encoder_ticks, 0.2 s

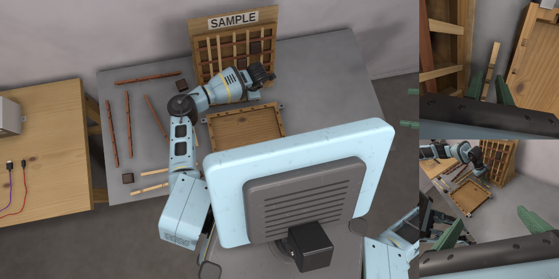R joints 78 46 -30 69 -69 102 -57, 531 -314 350, 5 82 -58, 100 -9 -3, 110. L joints 78 28 -76 77 -110 89 -17, 533 181 54, 0 1 -100, -90 -44 -1, 27. Torso joints 507. Base. Camera 59 201 1113, 21 7 -98, 32 -95 0
2938,2570,1704,2831,1263,3206,1400,110,2936,2367,1183,2925,795,3059,1857,27,507,0,0,2048

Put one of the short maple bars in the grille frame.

2938,2570,1704,2832,1263,3205,1401,110,2929,2374,1184,2928,795,3053,1857,27,507,0,0,2048
